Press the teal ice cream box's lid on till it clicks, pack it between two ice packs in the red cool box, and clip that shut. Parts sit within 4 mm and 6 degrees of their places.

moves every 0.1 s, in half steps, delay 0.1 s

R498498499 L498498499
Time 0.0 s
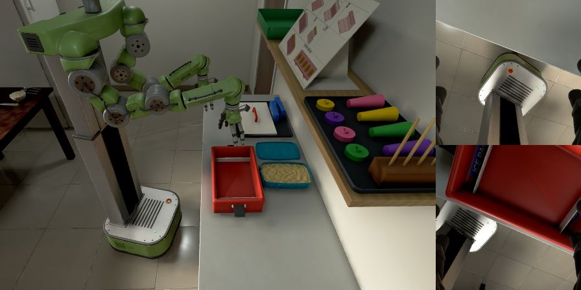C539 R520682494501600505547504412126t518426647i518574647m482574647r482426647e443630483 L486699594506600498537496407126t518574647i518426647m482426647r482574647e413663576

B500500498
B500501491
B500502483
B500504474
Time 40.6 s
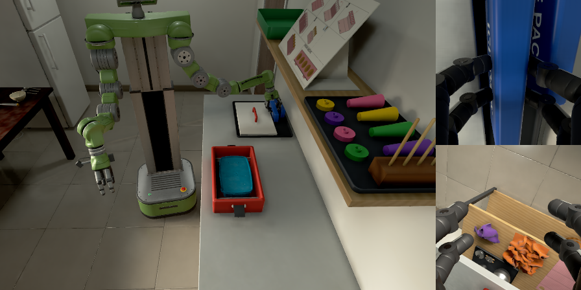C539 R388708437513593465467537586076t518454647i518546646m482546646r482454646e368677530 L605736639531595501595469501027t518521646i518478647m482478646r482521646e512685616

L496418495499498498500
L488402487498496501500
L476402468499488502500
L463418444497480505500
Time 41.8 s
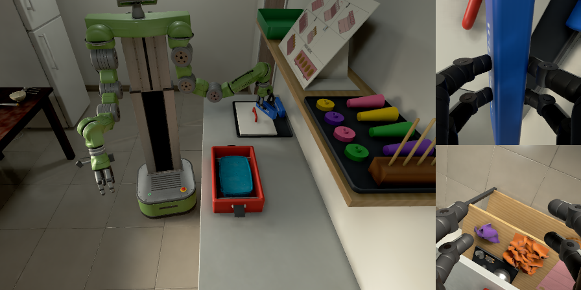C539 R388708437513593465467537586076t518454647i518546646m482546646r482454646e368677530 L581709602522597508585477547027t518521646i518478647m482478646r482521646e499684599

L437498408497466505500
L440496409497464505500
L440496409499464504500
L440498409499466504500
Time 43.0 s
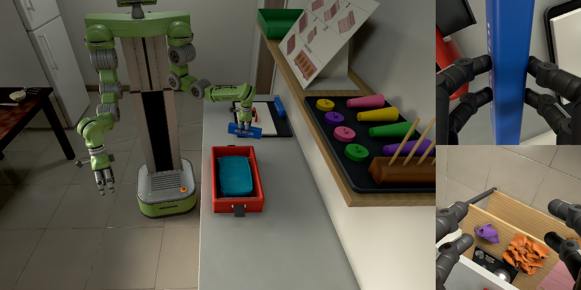C539 R388708437513593465467537586076t518454647i518546646m482546646r482454646e368677530 L542709542505598521527479594027t518521646i518478647m482478646r482521646e481667578

L442498417502468501500
L449500426502470499500
Re499498498 L461508445502478499500e504494463
L475514466500486500500e503506476
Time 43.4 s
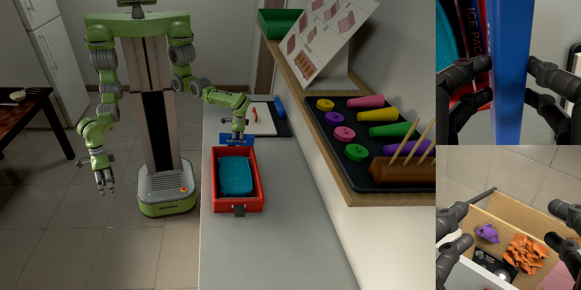C539 R388708437513593465467537586076t518454647i518546646m482546646r482454646e368677531 L530710524500597525504475597027t518521646i518478647m482478646r482521646e482659568

L487510485t500484495i500525489r500477491
hold
hold
hold
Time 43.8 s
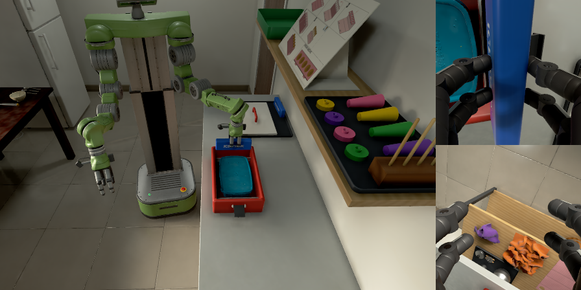C539 R388708437513593465467537586076t518454647i518546646m482546646r482454646e368676531 L526712519498597525498475597027t518521646i518478647m482478646r482521646e482660565

L499512502
L499530502498500501500
L499538504
L499534504
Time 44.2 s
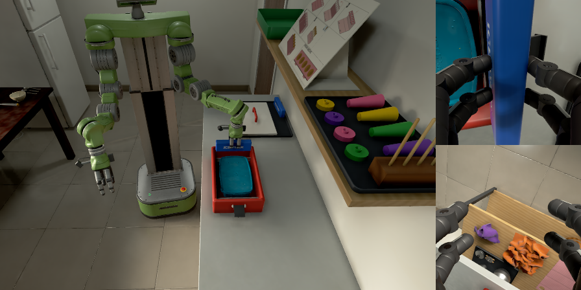C539 R388708437513593465467537586076t518454647i518546646m482546646r482454646e368676531 L526716519498597524498476597027t518521646i518478647m482478646r482521646e482663566

L497530503
L497526503
L497514503
L499502502
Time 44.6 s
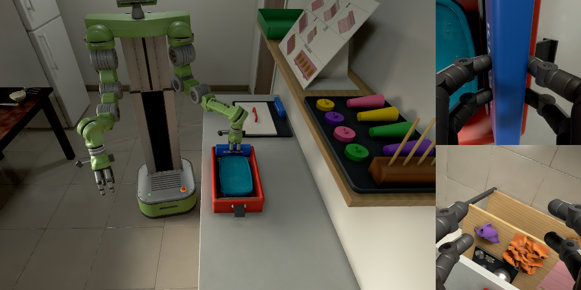C539 R388708437513593465467537586076t518454647i518546646m482546646r482454646e368676531 L526724519498597524498476597027t518521646i518478647m482478646r482521646e481668566

hold
hold
Lt500488496i500520492m500519493r500482494
Lt500496499i500507498m500507498r500494498
L498494501t500501500i500499500m500499500r500501500
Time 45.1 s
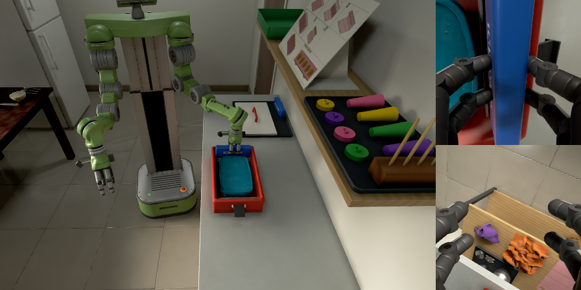C539 R388708437513593465467537586076t518454647i518546646m482546646r482454646e368676531 L526725519498597524498476597027t518521646i518478647m482478646r482521646e481668566

L498490501t500501500i500499500m500499500r500501500
L499472498t500502500i500499500m500499500r500502500
L504458501499498498500t500502500i500498500m500498500r500502500
L518460524500488494500t500508500i500493500m500493500r500508500
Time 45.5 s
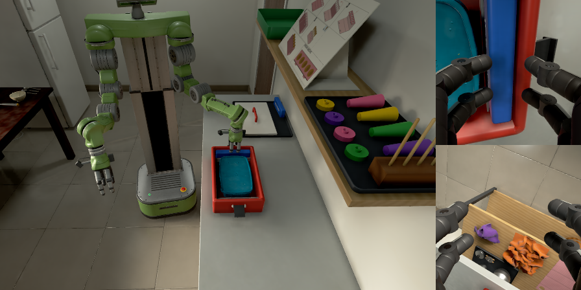C539 R388708437513593465467537586076t518454647i518546646m482546646r482454646e368676531 L527720519498597524497476597031t518523647i518476647m482476647r482523646e482666566

L535468554499480490500i500493500
L548486576498476488500
L552500585500472485500t500502500
L553506588499472484500r500501500
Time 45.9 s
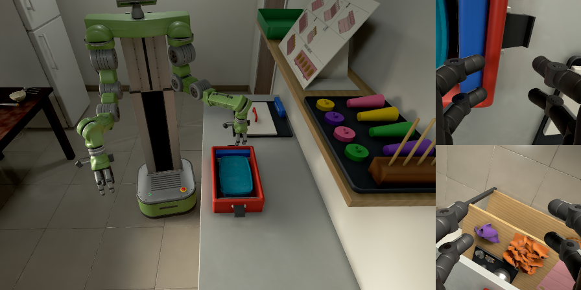C539 R388708437513593465467537586076t518454647i518546646m482546646r482454646e368676531 L535716531502597523481478596045t518530647i518469647m482470647r482530646e482664572

L553506588497472484500
L551506589497472484500
L551506589497472484500
L551506589497474484500
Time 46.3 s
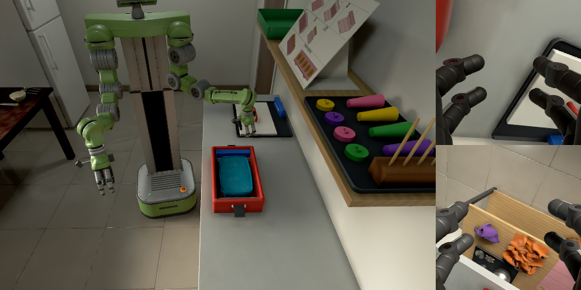C539 R388708437513593465467537586076t518454647i518546646m482546646r482454646e368676530 L548717550509597522458484589046t518531647i518469647m482469647r482530646e481669581

R499498502 L551504587497474484500
L553504587495472485500
L553506587495472485500
L551506589495472485500
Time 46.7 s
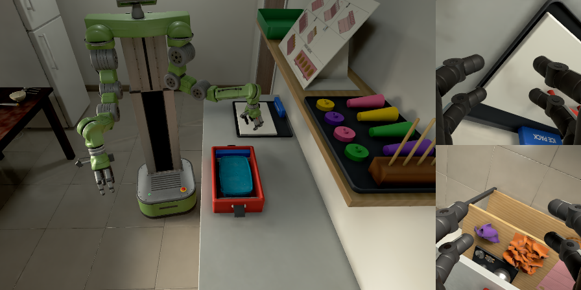C539 R388708437513593465467537586076t518454647i518546646m482546646r482454646e368676531 L560719569515597521439493579046t518531647i518469647m482469647r482530646e482673587

L551504587494472485500
L553504588493474483500
L553504587493474483500
L551504587494472485500
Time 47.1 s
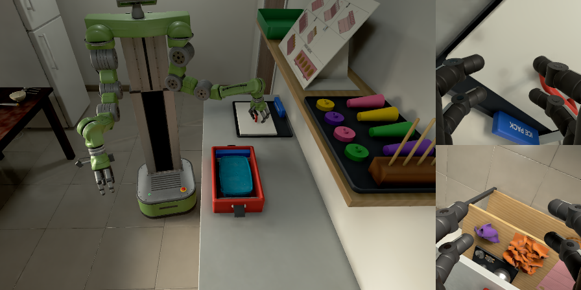C539 R388708437513593465467537586076t518454647i518546646m482546646r482454646e368676530 L572720589521596519424504564046t518531647i518469647m482469647r482530646e485676592

L553504587494472485500
L553506587491474484500
L553504587491474484500
L553504587491474484500
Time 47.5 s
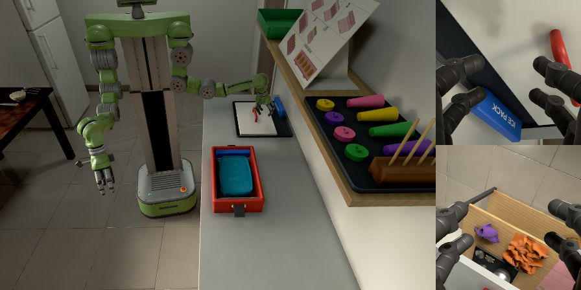C539 R388708437513593465467537586076t518454647i518546646m482546646r482454646e368676530 L584722608527594518413516546046t518531647i518469647m482469647r482530646e491677598

L553504587489474484500
L553504587489474484500
L553504587489474484500
L553504587490474486500
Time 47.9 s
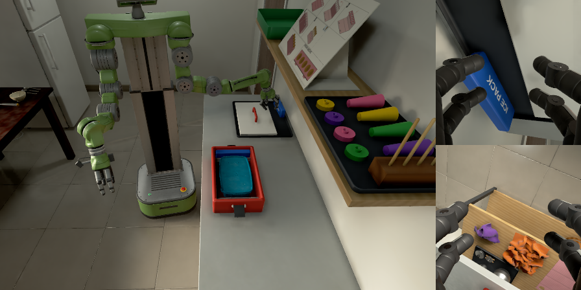C539 R388708437513593465467537586076t518454647i518546646m482546646r482454646e368676530 L596723627533593517408528526046t518531647i518469647m482469647r482530646e499676605

L552504583490474486500
L547502574490476486500
L540502563490480488500
L529500548493486490500
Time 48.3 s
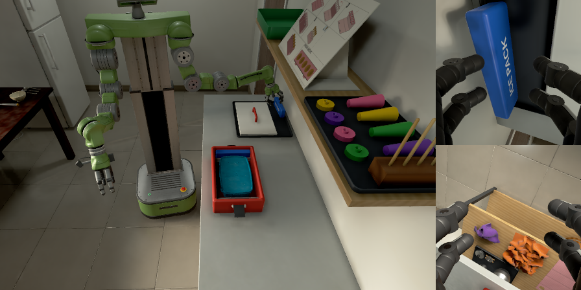C539 R388707437513593465467537586076t518454647i518546646m482546646r482454646e368676530 L608724645538591517408538506046t518531647i518469647m482469647r482530646e508673613

L520500534496490493500
L511498516497494497500
Le502516501
L498498501499500498500
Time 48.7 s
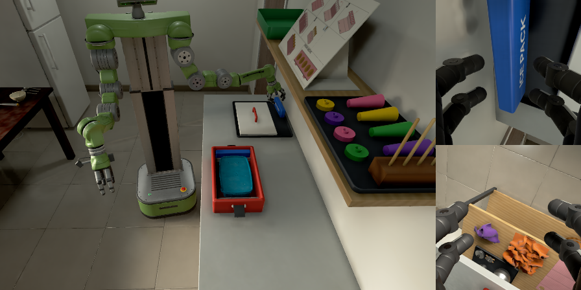C539 R388708437513593465467537586076t518454647i518546646m482546646r482454646e368676530 L612725651541590516409541498046t518531647i518469647m482469647r482530646e513670617

hold
hold
L509508503
L521520506
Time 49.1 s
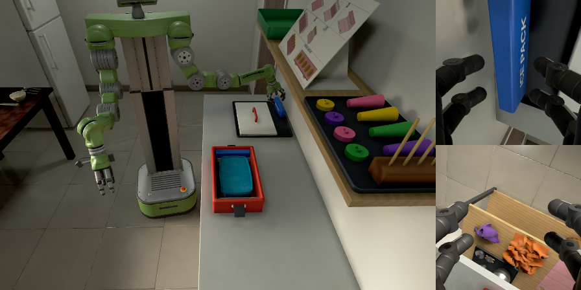C539 R388708437513593465467537586076t518454647i518546646m482546646r482454646e368676530 L612725651541590516409542499046t518531647i518469647m482469647r482530646e512671617

L524526510500502500500
L519528509
L510526505
L501526504
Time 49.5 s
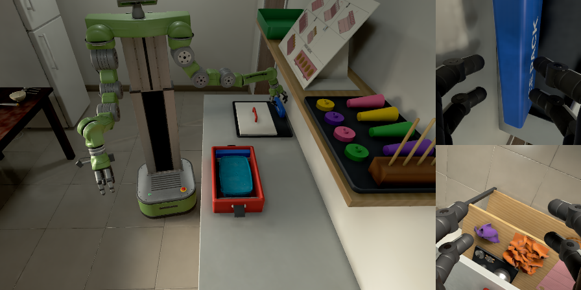C539 R388708437513593465467537586076t518454647i518546646m482546646r482454646e368676530 L617731652541590516409541499046t518531647i518469647m482469647r482530646e518669619

L497526503
L498524501
L498514501
hold
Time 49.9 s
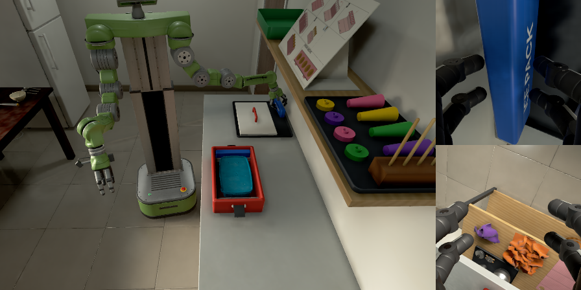C539 R388708437513593465467537586076t518454647i518546646m482546646r482454646e368676530 L617737653541590516409542499046t518531647i518469647m482469647r482530646e519670620

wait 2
Lt500497500i500503500m500503500r500498500
L498498501t500492500i500509500m500508500r500492500
Lt500488500i500513500m500512500r500489500
Lt500495500i500505500m500504500r500495501
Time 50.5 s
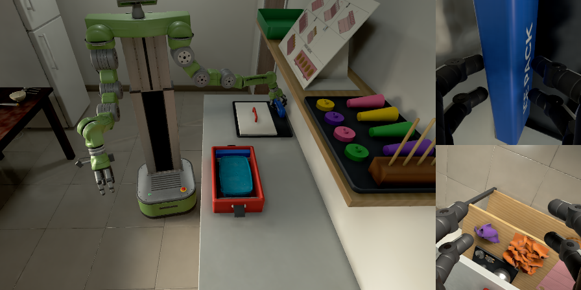C539 R388708437513593465467537586076t518454647i518546646m482546646r482454646e368676530 L617737653541590516409542499039t518527647i518472647m482472647r482528646e518670619

Lt500495498i500508497m500508497r500494498
Lt500489495i500518493m500518493r500485494
Lt500483493i500526489m500525490r500476490
Li500523491m500523492r500477491
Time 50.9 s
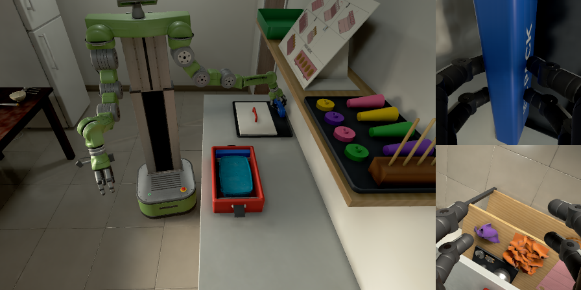C539 R388708437513593465467537586076t518454647i518546646m482546646r482454646e368676530 L617737653541590516409542499030t518523646i518477646m482477646r482523646e519670619

Lm500521492
hold
hold
L496476501
L496450501
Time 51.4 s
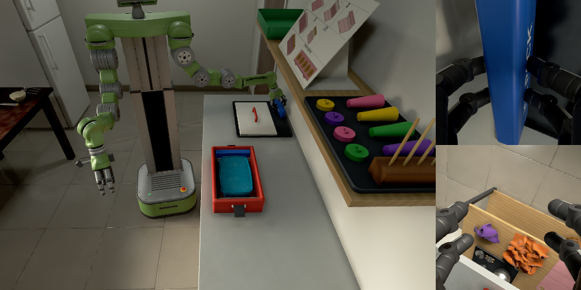C539 R388708437513593465467537586076t518454647i518546646m482546646r482454646e368676530 L617737653541590516409542499028t518522646i518478645m482479645r482523646e519670619

L499420498
L493406490500502500500
L485402471501508502500
L475414451501512504500e485492477
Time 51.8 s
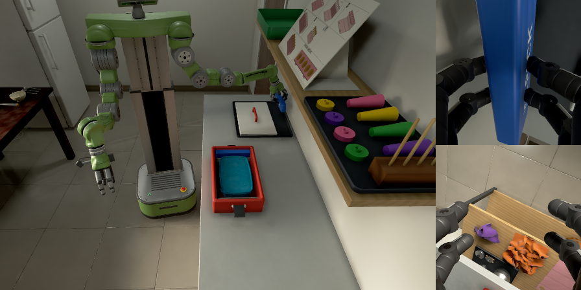C539 R388707437513593465467537586076t518454647i518546646m482546646r482454646e368676530 L617726652541590516409542500028t518523646i518479645m482479645r482523646e517667619

L468438428502514506500e478506469
L462464413502518506500e476512461
L460482408500520506500
L457492404500522506500
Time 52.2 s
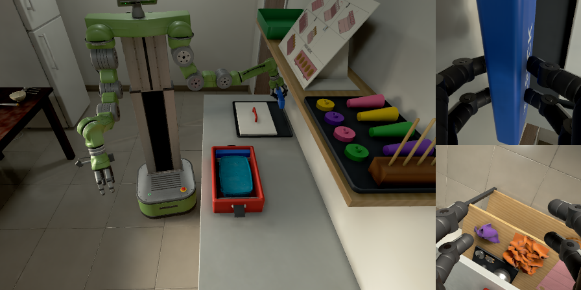C539 R388707437513593465467537587076t518454647i518546646m482546646r482454646e367676530 L610710637540591513408539510028t518523646i518479645m482479645r482523646e512668612

L457496404500522508500
L457496404502522508500
L457496404502522506500
L456498402499522504500
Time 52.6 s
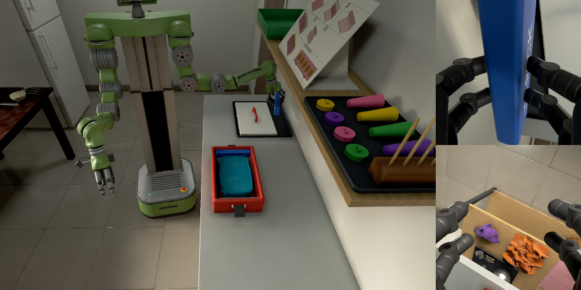C539 R388708437513593465467537586076t518454647i518546646m482546646r482454646e367676531 L601709616537593508409534526028t518523646i518479645m482479645r482523646e504671604

L457498404499520504500i500520493m500519494r500477491
L457496404500522506500
L457496404500522506500
L457498404499522504500
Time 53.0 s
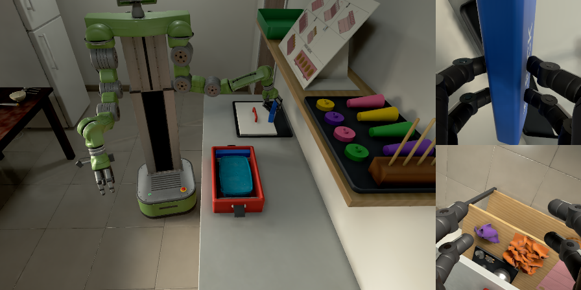C539 R388708437513593465467537586076t518454647i518546646m482546646r482454646e368676531 L592709594534594503414530540028t518522646i518479645m482479645r482523646e497673597

L456498402499522504500
L456496402499522504500
L457496404499522504500
L457496404497522503500
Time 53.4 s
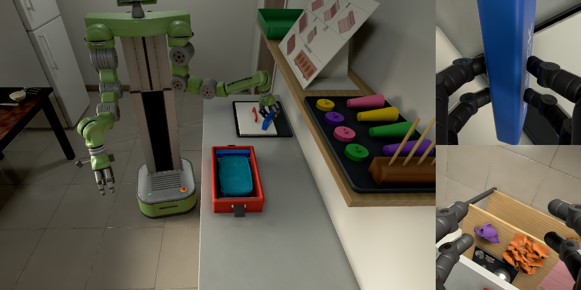C539 R388708437513593465467537586076t518454647i518546646m482546646r482454646e368676531 L584710575532595498419528552028t518522646i518479645m482479646r482523646e492674591

L457496404497522503500
L457496404499522502500
L456498407499522502500
L458496406499522502500
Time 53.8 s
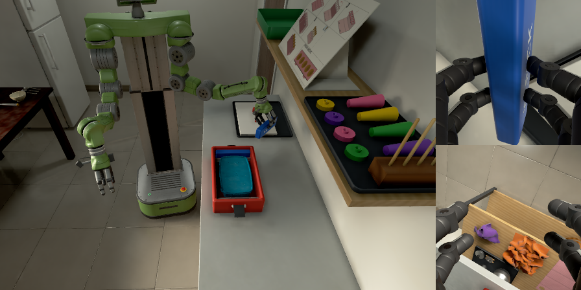C539 R388708437513593465467537586076t518454647i518546646m482546646r482454646e368676531 L574710551529596492430526566028t518522646i518479645m482479646r482523646e489673586

L458494406499522502500
L458496406498522501500
L458496408496522501500
L456496409496522501500
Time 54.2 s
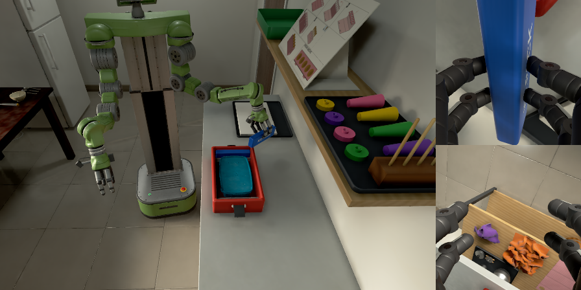C539 R388708437513593465467537586076t518454647i518546646m482546646r482454646e368676531 L565710530526596488441526577028t518522646i518479645m482479646r482523646e487672579

L456496407498522501500e501498462
L458496406498522501500e502498458
L458494408496522501500
L458494408496522499500
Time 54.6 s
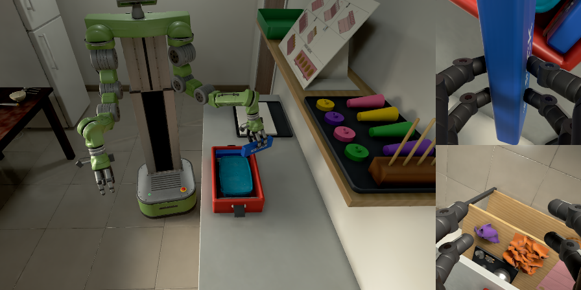C539 R388708437513593465467537586076t518454647i518546646m482546646r482454646e368677531 L556710508522596482455526585028t518522646i518479645m482479646r482523646e487671571

L458494406496522499500r500476490
L456496407496522499500
L456496409496522499500
L458496408495522497500
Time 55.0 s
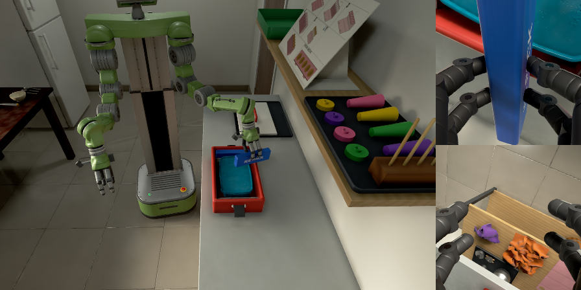C539 R388708437513593465467537586076t518454647i518546646m482546646r482454646e368676531 L547710487519595477470528591028t518522646i518479645m482479646r482522646e488668561

L458494408495520497500
L458494408495520497500
L458494408495522497500
L459496410495522497500
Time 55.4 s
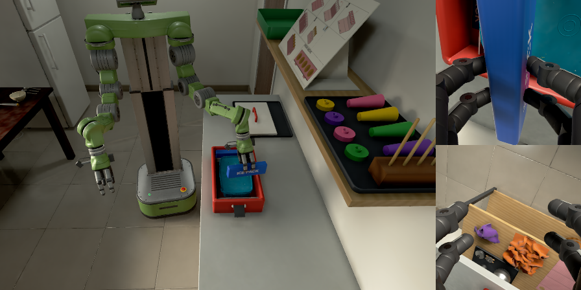C539 R388708437513593465467537586076t518454647i518546646m482546646r482454646e368676531 L538710466516595472485530594028t518522646i518479645m482479646r482522646e488664549

L461496418495518497500
L466498427495516497500
L476506447497514497500
L484512467497508497500
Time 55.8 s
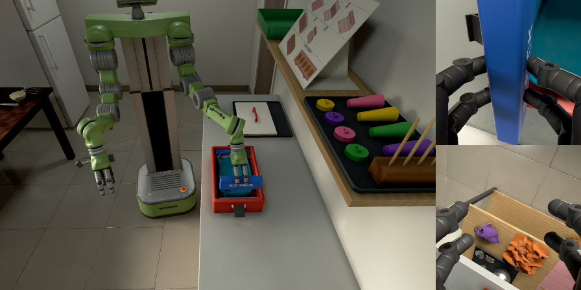C539 R388708437513593465467537586076t518454647i518546646m482546646r482454646e368677531 L529711447513594468499533595028t518522646i518479645m482479646r482522646e487657537

L492508488498504499500
L498500501
hold
hold
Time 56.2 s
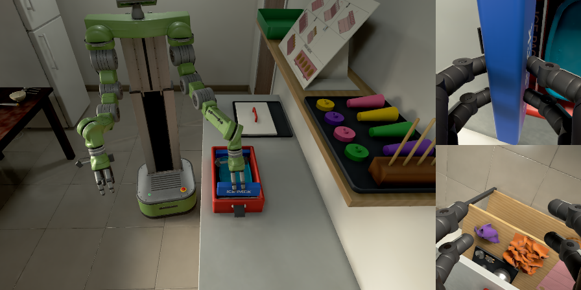C539 R388708437513593465467537586076t518454647i518546646m482546646r482454646e368677531 L527713442513593466504533594028t518522646i518479645m482479646r482522646e487656534

hold
hold
L499510502503498497500
L499526502507496496500
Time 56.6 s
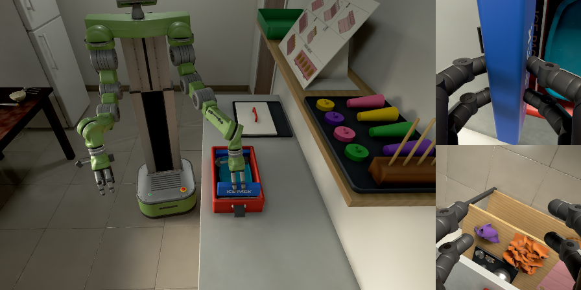C539 R388708437513593465467537586076t518454647i518546646m482546646r482454646e368677531 L527714442513593466504533594028t518522646i518479645m482479646r482522646e487656534

L498532501i500519494
L498530499501498498500
L498528501
L497522505
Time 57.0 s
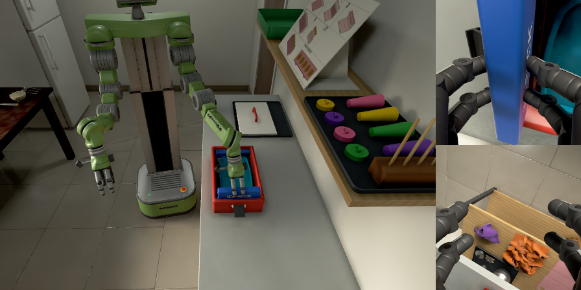C539 R388708437513593465467537586076t518454647i518546646m482546646r482454646e368677531 L528721441515594470502530595028t518522646i518479646m482479646r482522646e487656531

L497510505
hold
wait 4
L497494505
hold
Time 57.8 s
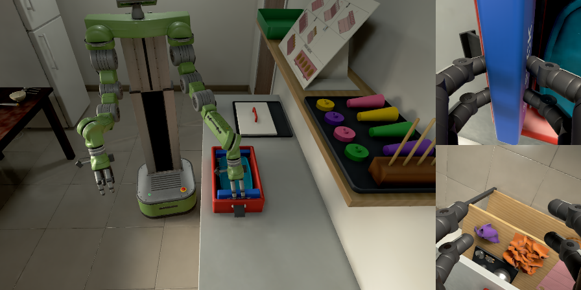C539 R388708437513593465467537586076t518454647i518546646m482546646r482454646e368677531 L528724441516594470502530595028t518522646i518479646m482479646r482522646e487657531

L497494505
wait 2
Lt500488495i500515495m500515495r500482492
Lt500496499i500505499m500505499r500494498
L497494503t500501500i500499500m500499500r500501500
L497488505t500501500i500499500r500501500
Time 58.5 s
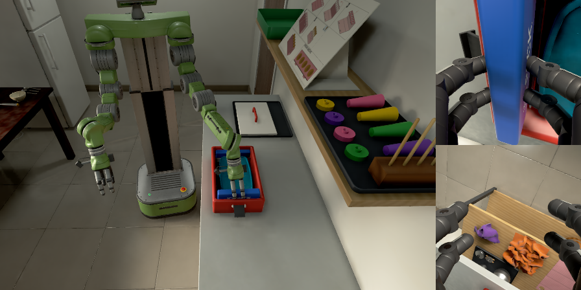C539 R388708437513593465467537586076t518454647i518546646m482546646r482454646e368677531 L528724441516594470502530595029t518523646i518478646m482478646r482523646e487657531

L495472512500502500500t500501500i500498500m500498500r500501500
L493460525t500502500i500498500m500498500r500502500
L496458551503508497500t500506500i500493500m500493500r500506500
L504468578506514492500m500493500
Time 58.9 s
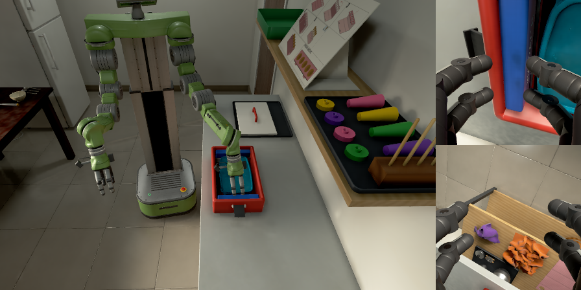C539 R388708437513593465467537587076t518454647i518546646m482546646r482454646e368676531 L527719443516594470503530595032t518525646i518476646m482477646r482525646e486658534

L514484596510518491500t500504500i500495500e490546564
L519498605512522490500e492548565
L521506606511524488500r500501500e490546565
L521508604511524488500m500499501r500501501e490540564
